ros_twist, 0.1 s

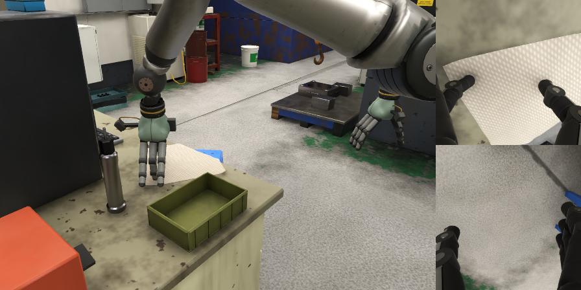R 485 11 707, 0 0 -100, 0 100 0, 126, tips 0 -75 145, 23 74 147, 0 74 147, -23 74 147. L 363 687 723, 9 1 -100, 99 -7 9, 84, tips 0 49 145, 23 -96 134, 0 -52 146, -23 -102 129. Camera -414 580 1145, 90 -6 -43, -7 -100 0

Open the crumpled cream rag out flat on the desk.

right_twist: {linear: {x: 0.000, y: 0.000, z: 0.000}, angular: {x: 0.00, y: 0.00, z: 0.00}}
right_gripper: {position: 0.126}
right_thumb: {thumb_x: 0.000, thumb_y: 0.000, thumb_z: 0.000}
right_index: {index_x: 0.000, index_y: 0.000, index_z: 0.000}
right_middle: {middle_x: 0.000, middle_y: 0.000, middle_z: 0.000}
right_ring: {ring_x: 0.000, ring_y: 0.000, ring_z: 0.000}
left_twist: {linear: {x: -0.112, y: -0.033, z: 0.009}, angular: {x: 0.00, y: 0.00, z: 0.00}}
left_gripper: {position: 0.089}
left_thumb: {thumb_x: 0.000, thumb_y: 0.000, thumb_z: 0.000}
left_index: {index_x: 0.000, index_y: 0.000, index_z: 0.000}
left_middle: {middle_x: 0.000, middle_y: 0.009, middle_z: 0.006}
left_ring: {ring_x: 0.000, ring_y: 0.000, ring_z: 0.000}
